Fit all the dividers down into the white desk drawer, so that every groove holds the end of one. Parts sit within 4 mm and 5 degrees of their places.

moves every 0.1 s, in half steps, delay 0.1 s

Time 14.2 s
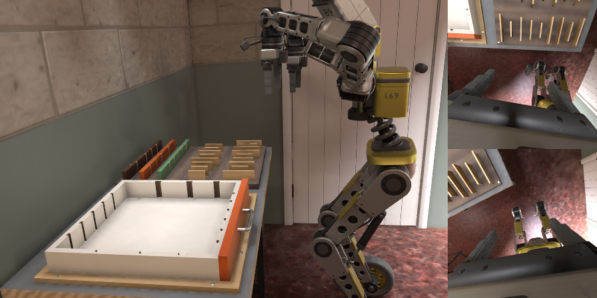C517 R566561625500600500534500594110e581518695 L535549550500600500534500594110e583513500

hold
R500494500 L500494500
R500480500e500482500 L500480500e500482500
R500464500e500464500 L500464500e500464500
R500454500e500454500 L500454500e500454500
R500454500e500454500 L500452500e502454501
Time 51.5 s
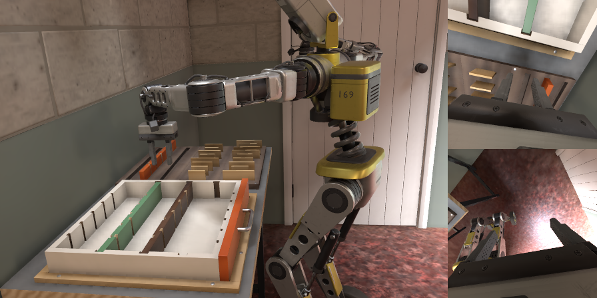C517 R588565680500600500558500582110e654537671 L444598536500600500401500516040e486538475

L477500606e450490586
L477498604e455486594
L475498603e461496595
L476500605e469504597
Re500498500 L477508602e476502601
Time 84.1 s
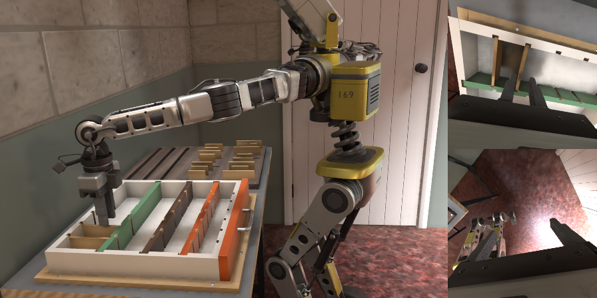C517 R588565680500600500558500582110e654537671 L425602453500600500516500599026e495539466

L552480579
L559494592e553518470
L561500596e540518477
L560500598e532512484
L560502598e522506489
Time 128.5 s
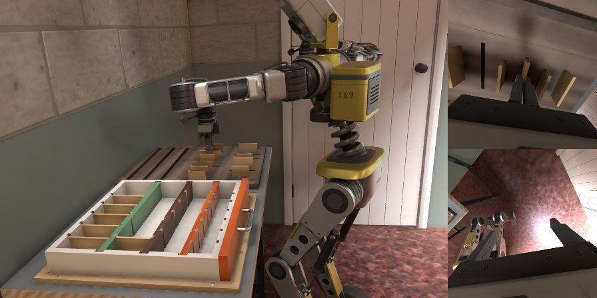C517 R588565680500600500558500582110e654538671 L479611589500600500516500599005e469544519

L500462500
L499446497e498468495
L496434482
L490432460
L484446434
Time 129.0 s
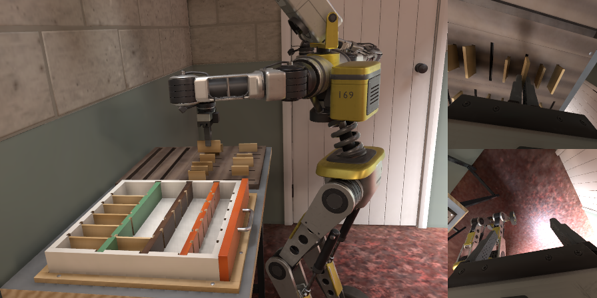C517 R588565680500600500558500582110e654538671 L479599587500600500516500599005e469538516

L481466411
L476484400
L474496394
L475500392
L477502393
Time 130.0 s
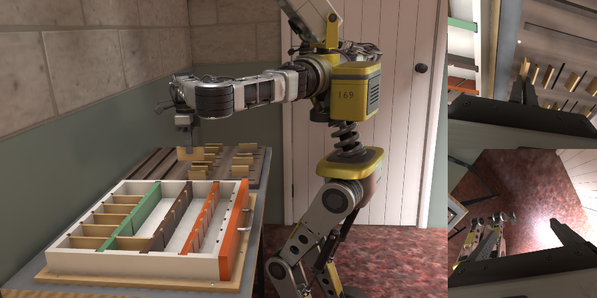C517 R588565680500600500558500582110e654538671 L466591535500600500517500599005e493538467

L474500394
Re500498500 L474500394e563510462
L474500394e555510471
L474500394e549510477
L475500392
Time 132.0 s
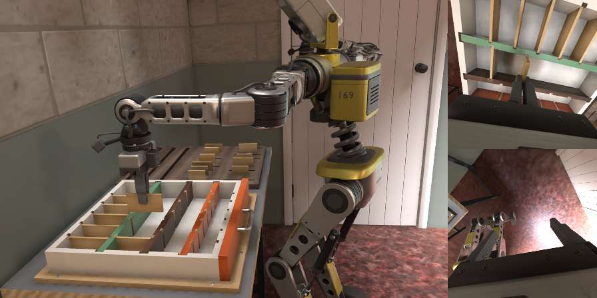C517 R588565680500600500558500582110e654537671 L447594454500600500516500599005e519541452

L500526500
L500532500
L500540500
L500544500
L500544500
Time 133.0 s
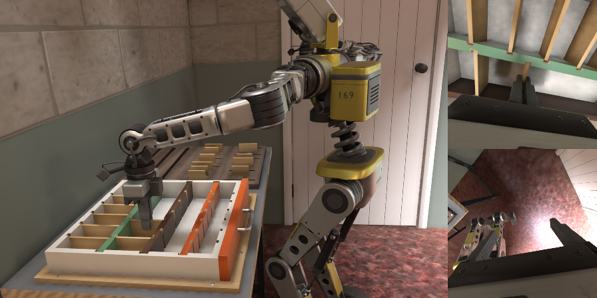C517 R588565680500600500558500582110e654537671 L447610454500600500516500599005e518541452

hold
L500502500500500500521
hold
hold
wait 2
L500492500
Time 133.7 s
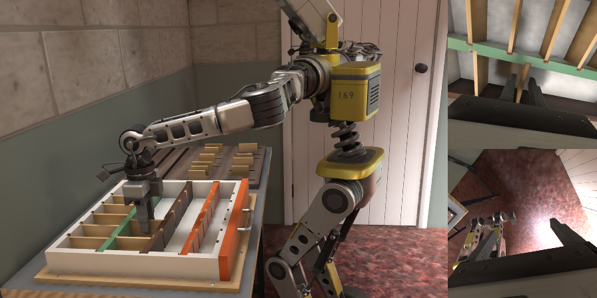C517 R588565680500600500558500582110e654537671 L447610455500600500516500599026e518541452

L500482500
L500470500
L503460504e508506498
L508454527
L514456553
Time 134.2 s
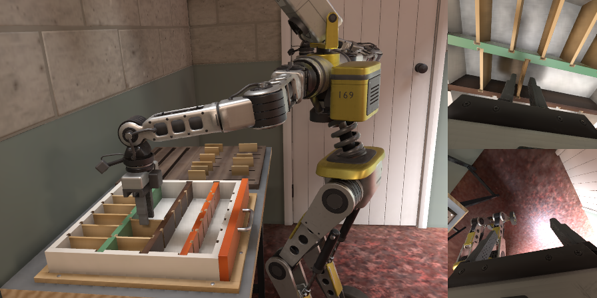C517 R588565680500600500558500582110e654537671 L447606455500600500516500599026e519542452

L521470581
L525488599
L526498609
L528500610e488506505
L528500610
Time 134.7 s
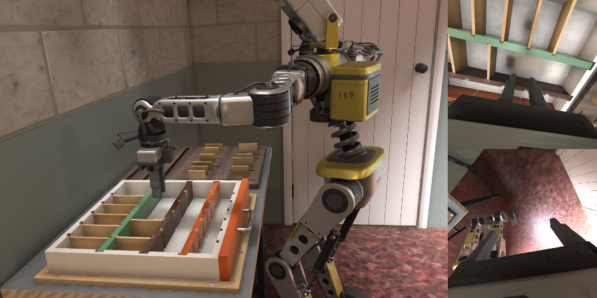C517 R588565680500600500558500582110e654537671 L453598477500600499516501599026e520541451

L526500609
L528502610
L529500608
L527500607
L526500609
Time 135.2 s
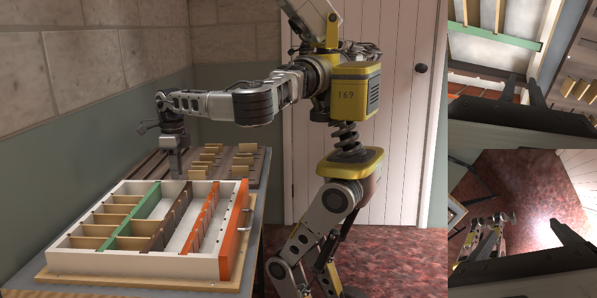C517 R588565680500600500558500582110e654537671 L460598504500600499517501599026e511540455

L528500610
L528500610
L527502607
L527504607
Re500502500 L526514601e432492577
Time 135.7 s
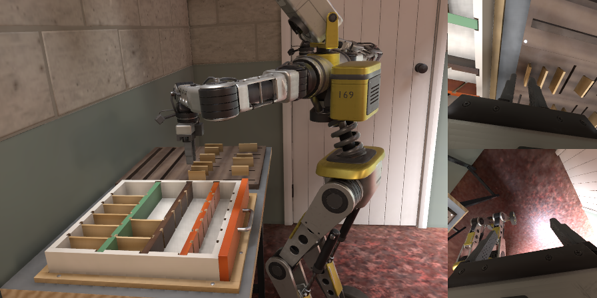C517 R588565680500600500558500582110e654537671 L468598536500600499517501599026e492539469

L523524591e443492574
L516524566
L512520541
L505510516
L502504505
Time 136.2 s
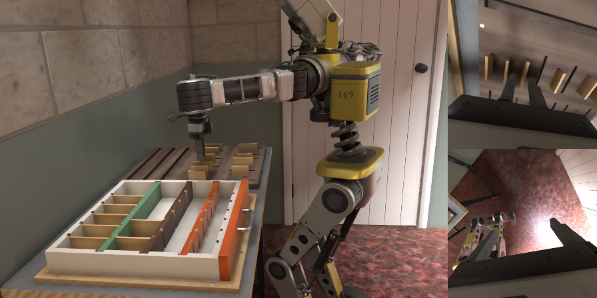C517 R588565680500600500558500582110e654538671 L474603557500600499516501599026e478538486

L500500500
hold
hold
hold
L500514500
L500528500
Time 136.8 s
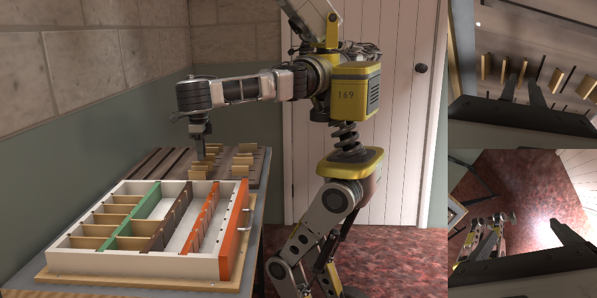C517 R588565680500600500558500582110e654538671 L474603558500600500516500599026e478539487

L498534499
L500530500
L500520500
L500512500
hold
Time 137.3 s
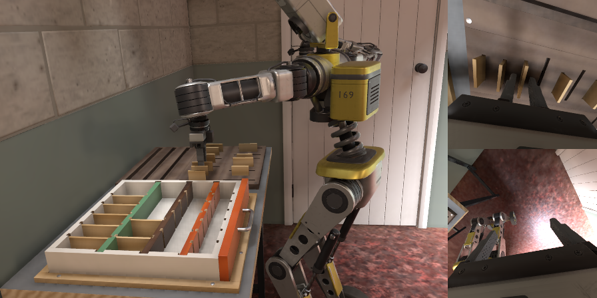C517 R588565680500600500558500582110e654538671 L474611558500600500516500599026e478541487

hold
L500500500500500500474
hold
hold
hold
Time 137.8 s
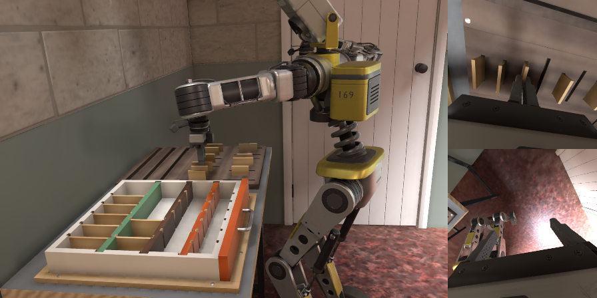C517 R588565680500600500558500582110e654538671 L474611558500600500516500599005e478541487

L500498500
L500490500
L500478500
L500462500
L499448497
L498436483
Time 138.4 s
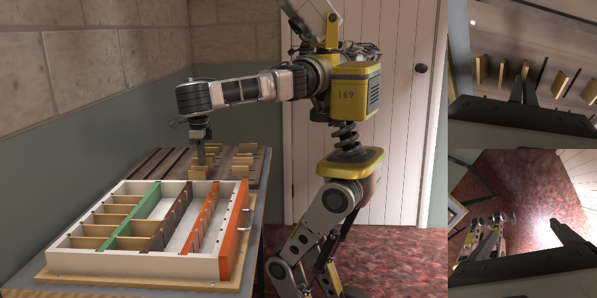C517 R588565680500600500558500582110e654538671 L474607558500600500516500599005e478540487

L500434463
L498446437
L495464415
L493484402
L493496398
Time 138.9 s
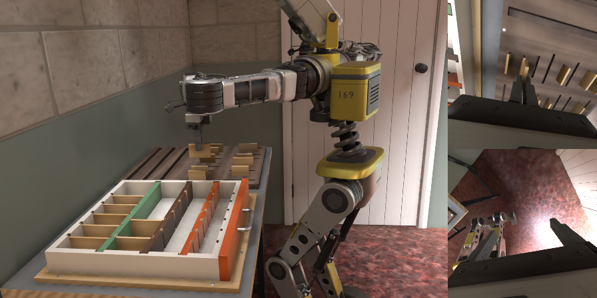C517 R588565680500600500558500582110e654538671 L473592545500600500516500599005e487537474

L494500396
L494500396
L494500396e587518450
Re501496498 L494500396e581522461
L493500398
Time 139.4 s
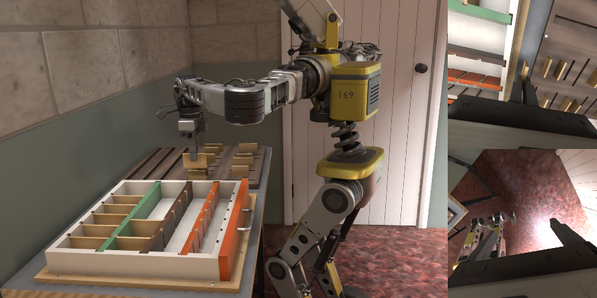C517 R588565680500600500558500582110e654538672 L472591516500600500516500599005e510541456

L493502398
L494502396
L494500396e560510487
L494500396e553512491
L494500396e542504494
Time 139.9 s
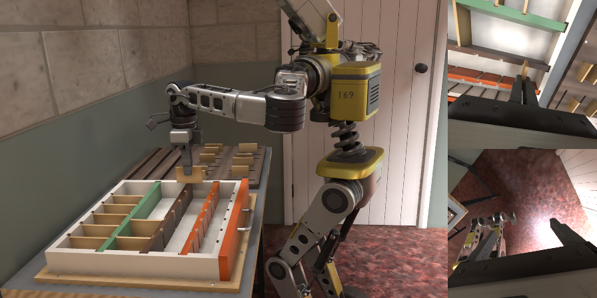C517 R588565680500600500558500582110e654537671 L470591488500600500516500599005e530544449

L494500396e534502496
L493498398e524500498
L493500398e514498499
L493500398e507498499
L493502402e500498500
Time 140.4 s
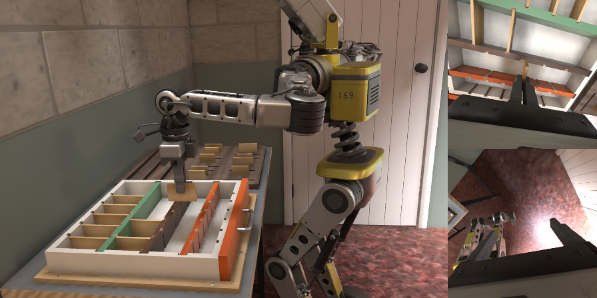C517 R588565680500600500558500582110e654537671 L468591460500600501516499599005e538545448

L494506412e496496500
L495508435e493500501
L496508461
L498506483
hold
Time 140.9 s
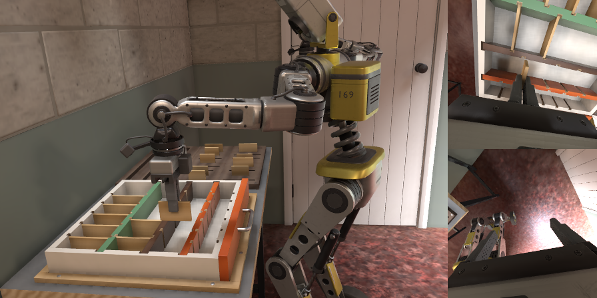C517 R588565680500600500558500582110e654537671 L467593439500600500516500599005e538544448

hold
hold
L500512500
L500524500
L500526500
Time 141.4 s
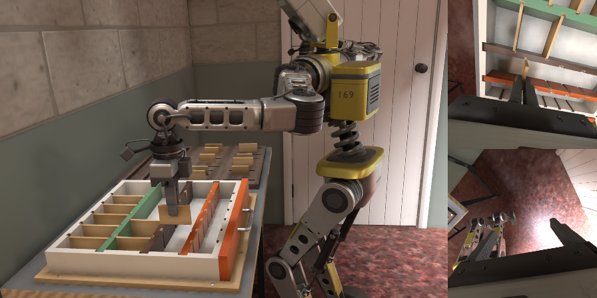C517 R588565680500600500558500582110e654537671 L466595439500600500517500599005e538545448

L500524500
L500532500
L500542500
L500546500
L500542500
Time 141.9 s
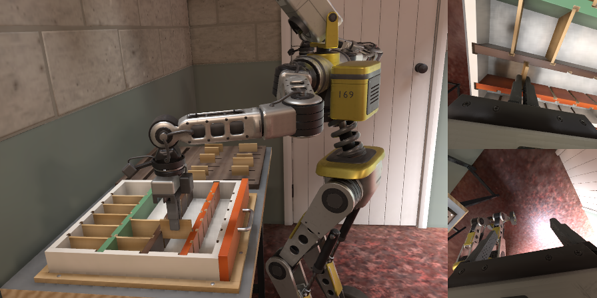C517 R588565680500600500558500582110e654537671 L466603439500600500516500599005e538546448

L500532500
L500520500
L500510500
hold
hold
L500502500500500500521
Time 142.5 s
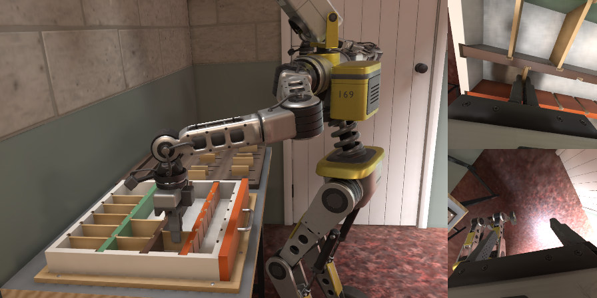C517 R588565680500600500558500582110e654537671 L466610439500600500516500599005e537547448

hold
hold
hold
hold
L500492500
L500482500
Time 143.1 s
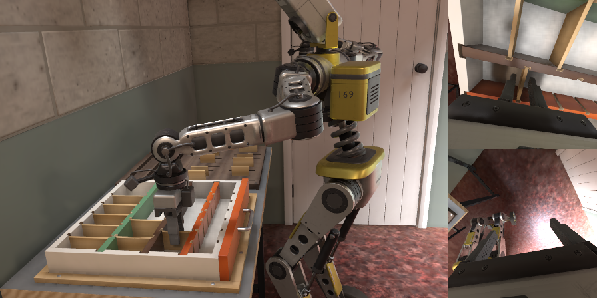C517 R588565680500600500558500582110e654537671 L466610439500600500516500599026e537547448

L502470501e503500499
L502460505e503500499
L505454524
L510456547499500497500
L515472575
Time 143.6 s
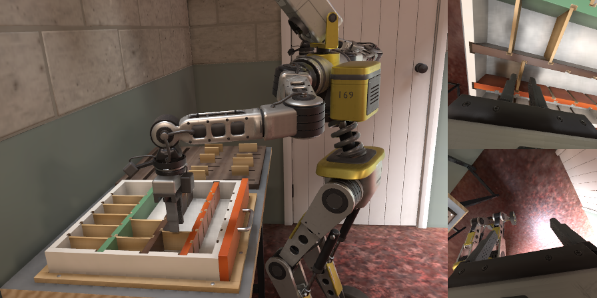C517 R588565680500600500558500582110e654537671 L467602441500600500516500599026e539546448

L516488594
L519496602502498497500e504504500
L519500605e490504501
L517502606500500496500e484502500
L518500604e473504503
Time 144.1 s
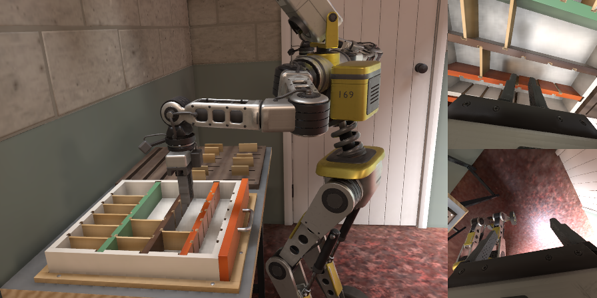C517 R588565680500600500558500582110e654537671 L472598465502600499516500599026e540545448

L518500604
L519502605502500497500
L519500605500500496500
L518500604500500496500e433496513
L518500604e428498517
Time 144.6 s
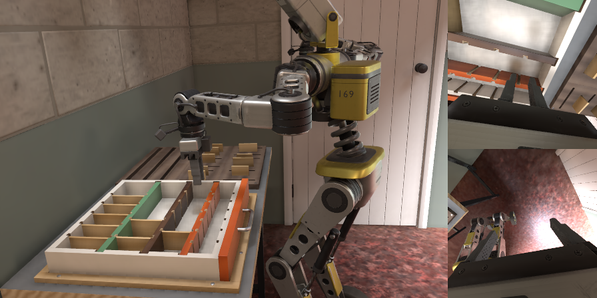C517 R588565680500600500558500582110e654536671 L477598494505600498516501599026e530544449

L519498602502500497500
L523500602
L525500603501500498500
L529500601499500497500
L534500599500500496500
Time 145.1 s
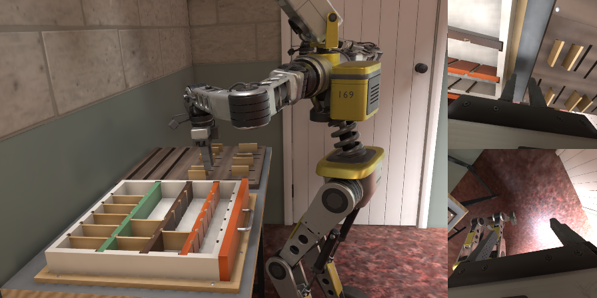C517 R588565680500600500558500582110e654537671 L483598522507600498516500599026e508541457

L542500597
L551500590502500497500
L563502581
L571504574499498497500e434484585
L566514571499498497500e438486594
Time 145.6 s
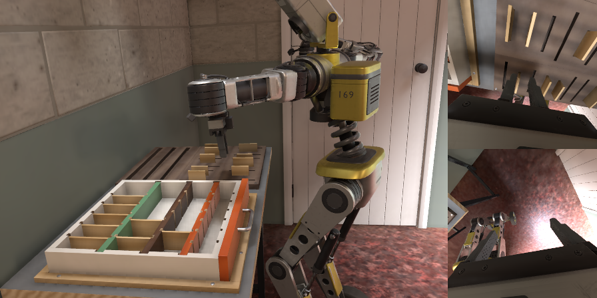C517 R588565680500600500558500582110e654537671 L496598547510599498517500599026e485537476

L550524567502500497500
L531524552502500497500
L515518534
L507510516501500498500
hold
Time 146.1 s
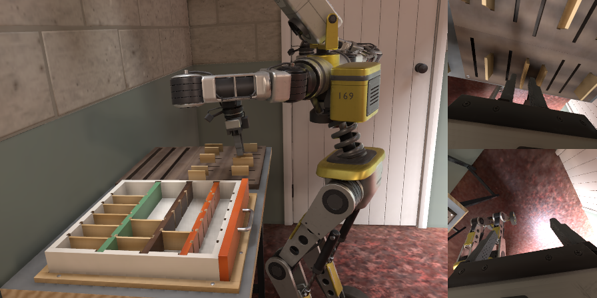C517 R588565680500600500558500582110e654538672 L508603562512599498516500599026e473537498

hold
hold
L498514499
L498528499
L500532500
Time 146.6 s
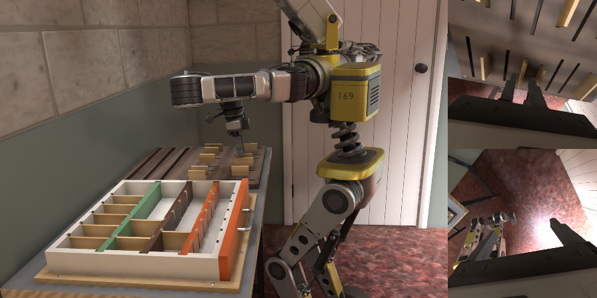C517 R588565680500600500558500582110e654538672 L508604563513599498516500599026e473538498

L500530500
L500522500
L500512500
L500506500
hold
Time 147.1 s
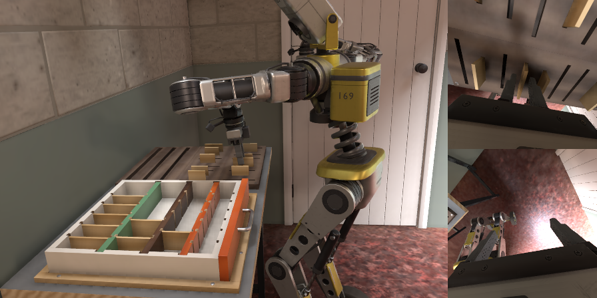C517 R588565680500600500558500582110e654538672 L508611563513599498516500599026e473541499

hold
L500500500500500500474
hold
hold
hold
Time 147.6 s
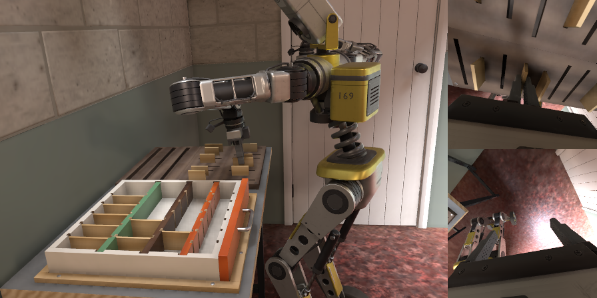C517 R588565680500600500558500582110e654538672 L508611563513599498516500599005e473541499

L500498500
L500490500
L500478500
L500462500
L498446499
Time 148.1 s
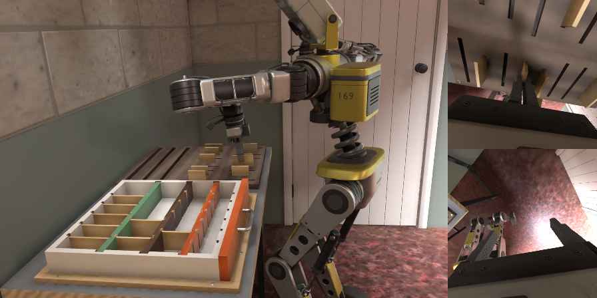C517 R588565680500600500558500582110e654538672 L508609563513599498516500599005e473540499

L492436486e511466476
L481432469498500499500
L459446450
L443466434
L441484421
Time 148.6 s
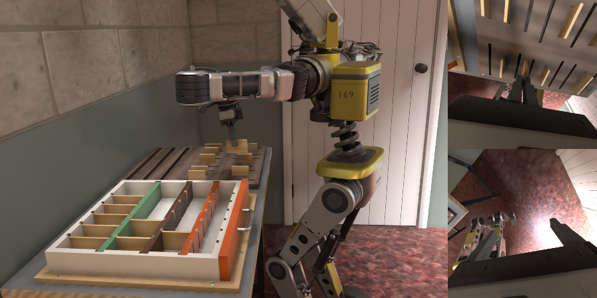C517 R588565680500600500558500582110e654537671 L502592555513599498516500599005e478534488

L446496412
L451500406
L459502401
L464502400
L468502397
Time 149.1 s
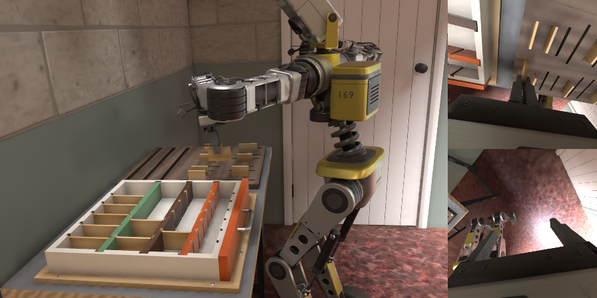C517 R588565680500600500558500582110e654537671 L488591530514599498516499599005e498539463

L468500397e584526455
L471500397e579526466
L472502398
L473502396e565496479
L472500395e552482485
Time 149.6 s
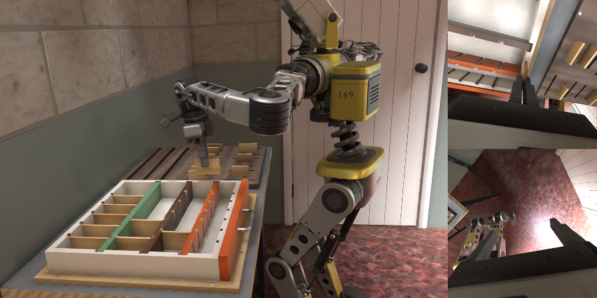C517 R588565680500600500558500582110e654537671 L480591502514599499516499599005e521545452

L471500397e543480489
L472500398
L472502398e526482494
L472502402e514480496
L476504411e507484499
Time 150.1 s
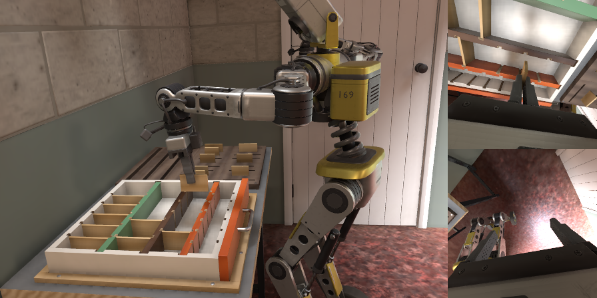C517 R588565680500600500558500582110e654537671 L473591473514599498516500599005e532540449

L480508436
L486510463
L493506484
hold
L500500500
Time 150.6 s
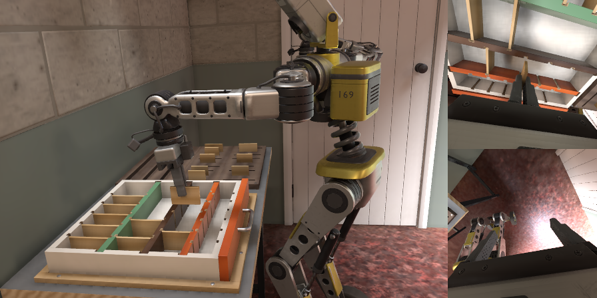C517 R588565680500600500558500582110e654537671 L469593461513599498516500599005e533538448

hold
L500502500
L500512500
L500522500
L500526500
L500526500
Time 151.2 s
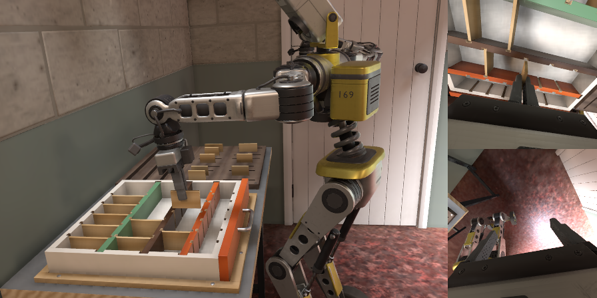C517 R588565680500600500558500582110e654537671 L469596461513599498516500599005e533538448

L500532500
L500540500
L500546500
L500544500e493508501
L500532500e496508500
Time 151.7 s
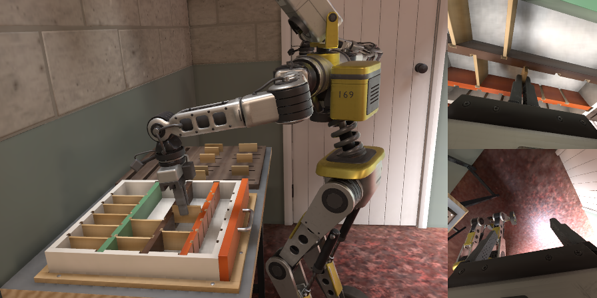C517 R588565680500600500558500582110e654537671 L469607461514599498516500599005e531538449

L500520500e496504500
L500510500e497500498
Le501502503
hold
hold
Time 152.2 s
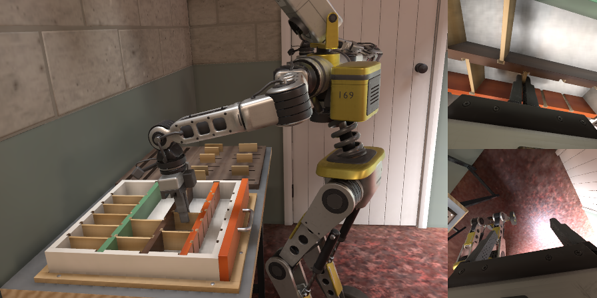C517 R588565680500600500558500582110e654537671 L469610461513599498516500599005e531539449

L500502500500500500521
hold
hold
hold
L500498500
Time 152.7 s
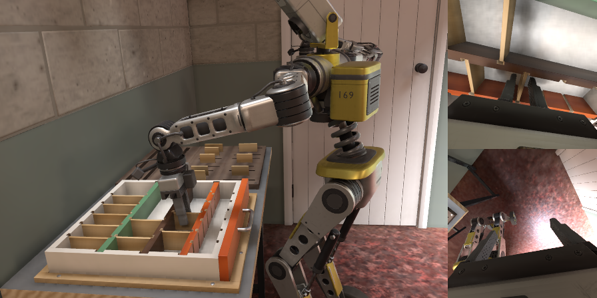C517 R588565680500600500558500582110e654537671 L469611461513599498516500599026e531540449

L500492500
L500482500
L500470500
L500460504
L502454526
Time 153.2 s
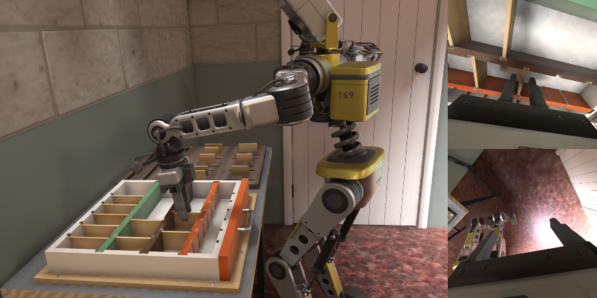C517 R588565680500600500558500582110e654537671 L469605461513599498516500599026e531539449

L505456553501500503500
L506472579e494502499
L508488596501500503500e482508504
L510496606e469506506
L510500609502500501500e458502509
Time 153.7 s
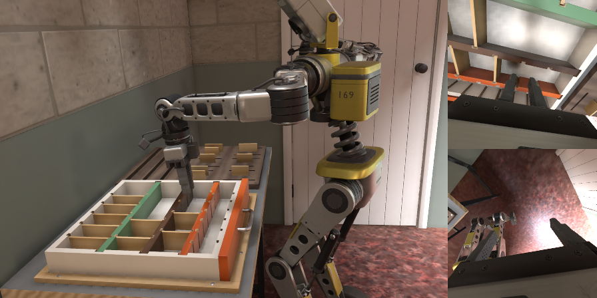C517 R588565680500600500558500582110e654537671 L471598477511599498516500599026e530539449

L509500608502500501500e450500511
L509500608501500503500e442502518
L509500608
L510500606501500503500
L510500606
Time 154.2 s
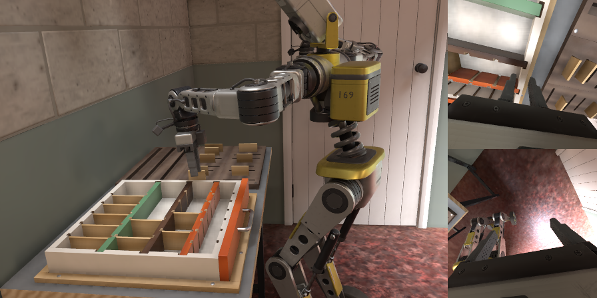C517 R588565680500600500558500582110e654537671 L473598510509600498517501599026e515539453

L510500606503498502500
L509500608503498502500
L509500608501500503500
L509500608501500503500
L510500606501500503500e424498583
